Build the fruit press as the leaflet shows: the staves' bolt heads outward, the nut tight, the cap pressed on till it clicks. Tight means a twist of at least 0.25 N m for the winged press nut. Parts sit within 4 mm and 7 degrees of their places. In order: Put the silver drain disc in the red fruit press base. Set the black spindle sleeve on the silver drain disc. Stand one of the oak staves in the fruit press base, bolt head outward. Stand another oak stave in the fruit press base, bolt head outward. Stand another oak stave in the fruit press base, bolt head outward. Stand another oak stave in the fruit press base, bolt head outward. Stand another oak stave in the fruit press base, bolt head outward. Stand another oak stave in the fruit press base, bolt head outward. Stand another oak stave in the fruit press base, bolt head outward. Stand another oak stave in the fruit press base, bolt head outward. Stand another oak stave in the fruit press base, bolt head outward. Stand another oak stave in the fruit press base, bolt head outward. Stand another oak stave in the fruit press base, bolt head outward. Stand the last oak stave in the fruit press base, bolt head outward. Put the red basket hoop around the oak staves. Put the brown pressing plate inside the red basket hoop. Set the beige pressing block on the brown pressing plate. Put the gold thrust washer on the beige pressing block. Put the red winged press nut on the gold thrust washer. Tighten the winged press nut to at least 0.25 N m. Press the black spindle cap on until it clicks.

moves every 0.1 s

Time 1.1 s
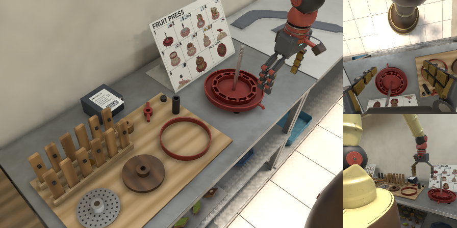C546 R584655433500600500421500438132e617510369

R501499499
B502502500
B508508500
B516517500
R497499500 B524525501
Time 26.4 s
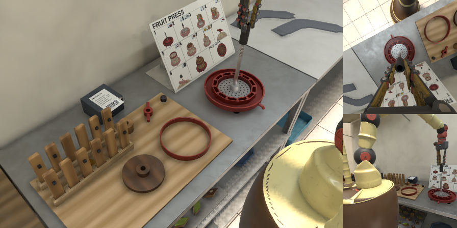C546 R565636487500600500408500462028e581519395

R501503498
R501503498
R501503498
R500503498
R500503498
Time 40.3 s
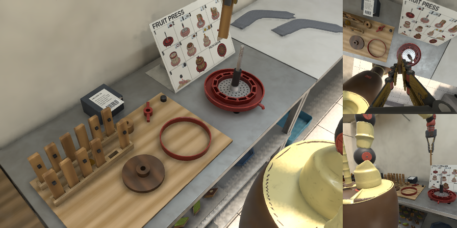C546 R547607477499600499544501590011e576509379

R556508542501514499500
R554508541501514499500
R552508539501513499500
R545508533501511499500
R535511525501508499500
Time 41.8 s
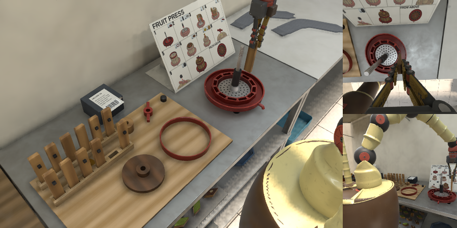C546 R580666503500600500570500571011e586537415

R499510498
R499503498
hold
hold
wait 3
R499498497
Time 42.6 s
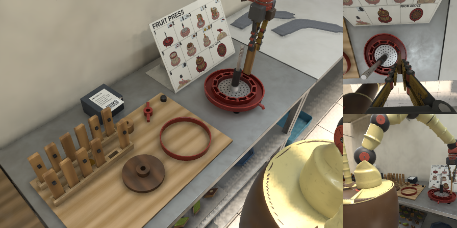C546 R579668503500600500570500572011e586539416

R498498497
hold
hold
hold
hold
R500500498
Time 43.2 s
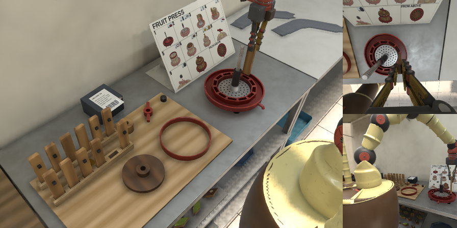C546 R579668502500600500570500572011e585539416

R500502498
R500504498
R501503498
R501503497
R501503497
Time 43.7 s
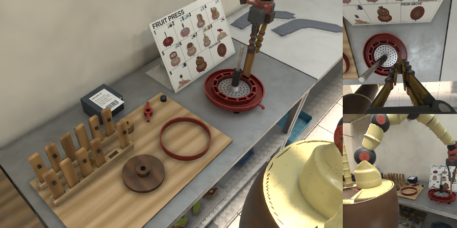C546 R579671502500600500570500572011e585540417

R500504498
R500504499
R499503499
R500503498
R500503498
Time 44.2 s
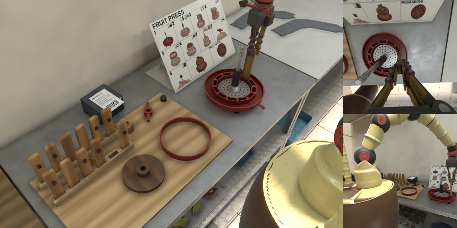C546 R579673502500600500570500572011e585541418

R500504498
R500503499
R500503499
R500503498
R500503498
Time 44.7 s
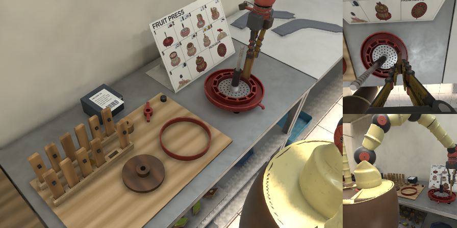C546 R579676502500600500570500572011e585543419

R500503498
R500503499
hold
hold
R500499499500500500514
R499499499500500500513
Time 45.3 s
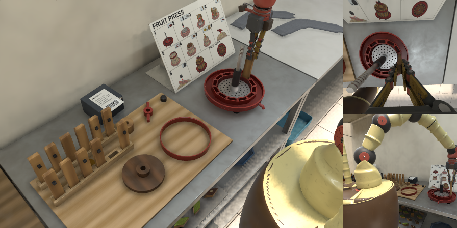C546 R579678502500600500570500572011e585544420

hold
R500500498
hold
hold
hold
